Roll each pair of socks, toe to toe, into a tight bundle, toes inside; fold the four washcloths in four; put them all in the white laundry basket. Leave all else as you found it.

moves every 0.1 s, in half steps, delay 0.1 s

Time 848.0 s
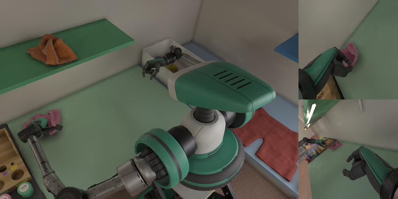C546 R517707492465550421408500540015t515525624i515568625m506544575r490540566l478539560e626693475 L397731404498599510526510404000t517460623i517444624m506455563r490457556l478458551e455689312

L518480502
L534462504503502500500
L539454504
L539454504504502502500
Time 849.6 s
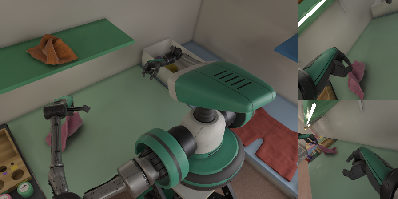C546 R517707492465550421408500540015t515525624i515568625m506544575r490540566l478539560e626693475 L430698413497598518514519403000t517460623i517443624m506455563r490457556l478458551e456675302

L553460522503510500500
L554462520503510500500
L556462522503510500500
L554462523503510500500
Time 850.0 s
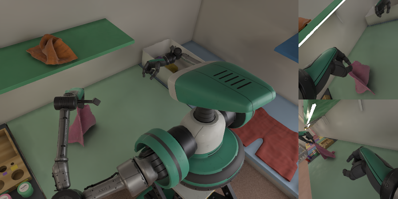C546 R517707492465550421408500540015t515525624i515568625m506544575r490540566l478539560e626693475 L442690418499598521507521402000t517460623i517443624m506455563r490457556l478458551e455679307

L554462523503510500500
L553462522503510500500
L554462523503510500500
L554464526503510500500
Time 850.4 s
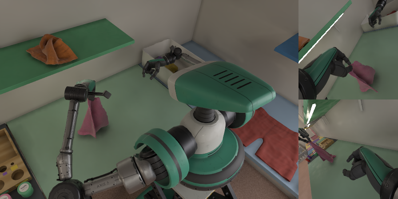C546 R517707492465550421408500540015t515525624i515568625m506544575r490540566l478539560e626693475 L453682423500597523500523403000t517460623i517443624m506455563r490457556l478458551e452683315

L557468529501512499500
L557472532501512499500
L558476536501514499500
L560478537503514500500
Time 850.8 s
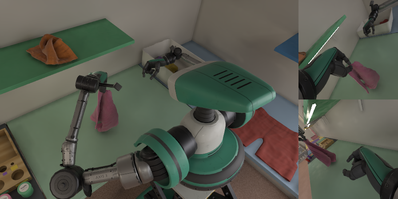C546 R517707492465550421408500540015t515525624i515568625m506544575r490540566l478539560e626693475 L466676430502597524492524403000t517460623i517443624m506455563r490457556l478458551e449685327

L558478536503514500500
L558478536501514499500
L558478536501514499500
L560480537503514500500
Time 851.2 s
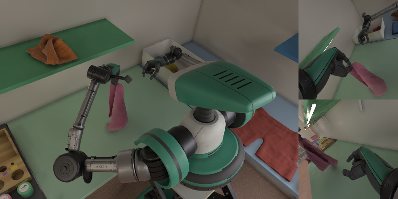C546 R517707492465550421408500540015t515525624i515568625m506544575r490540566l478539560e626693475 L478671438505597525482525405000t517460623i517443624m506455563r490457556l478458551e448685341

L560480537503514500500
L558478536503514500500e508484558
L558478536501514499500e511482556
L555480533501514499500
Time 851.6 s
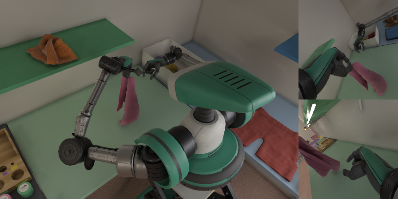C546 R517707492465550421408500540015t515525624i515568625m506544575r490540566l478539560e626693475 L491667447507596525472526408000t517460623i517443624m506455563r490457556l478458551e450682355

L536486521
hold
hold
hold
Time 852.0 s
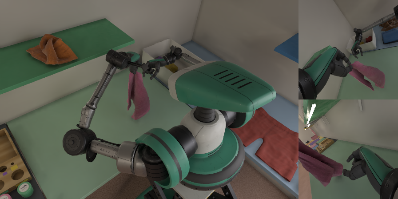C546 R517707492465550421408500540015t515525624i515568625m506544575r490540566l478539560e626693475 L497665451509596525467527409000t517460623i517443624m506455563r490457556l478458551e452680363

hold
hold
hold
hold
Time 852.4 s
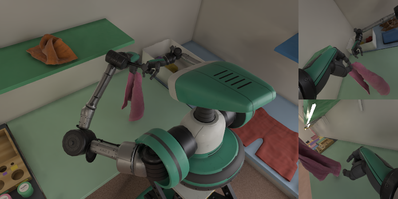C546 R517707492465550421408500540015t515525624i515568625m506544575r490540566l478539560e626693475 L497665451509596525468527409000t517460623i517443624m506455563r490457556l478458551e452680363

hold
hold
hold
hold
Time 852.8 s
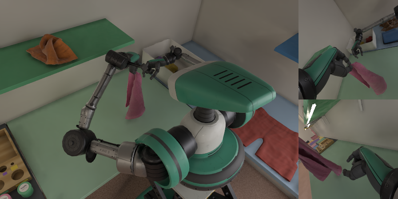C546 R517707492465550421408500540015t515525624i515568625m506544575r490540566l478539560e626693475 L497665451509596525468527409000t517460623i517443624m506455563r490457556l478458551e452680363

hold
hold
hold
hold
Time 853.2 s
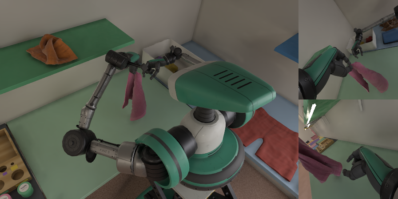C546 R517707492465550421408500540015t515525624i515568625m506544575r490540566l478539560e626693475 L497665451509596525468527409000t517460623i517443624m506455563r490457556l478458551e452680362

hold
hold
hold
hold
